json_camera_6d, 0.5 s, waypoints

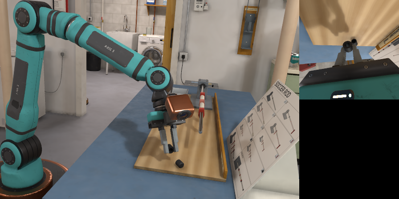R 67 155 900, 15 97 -18, 96 -10 28, 21. Camera 1264, 6 -96 -29
{"arm": {"position": [0.067, 0.155, 0.900], "rotation": [-0.254, 0.219, 0.942, 0.955, -0.095, 0.280], "gripper": 0.021}}

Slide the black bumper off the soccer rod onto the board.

{"arm": {"position": [0.041, 0.186, 0.909], "rotation": [-0.389, 0.203, 0.899, 0.911, -0.062, 0.408], "gripper": 0.000}}
